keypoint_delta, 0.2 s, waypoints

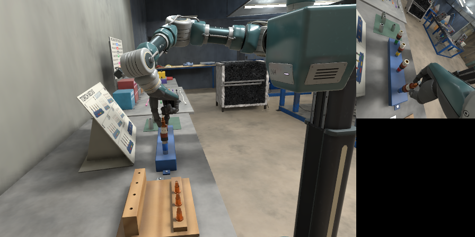R -62 215 691, 0 100 -1, 56 1 83, 7, tips 16 31 124, 16 64 125, 7 43 73, -10 41 64, -22 39 59. Base. Camera 1180, -2 29 96, 100 5 0

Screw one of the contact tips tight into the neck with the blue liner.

R500500501512501492487501510t500500500i500500500m500501502r500500501l500500500 B500500500
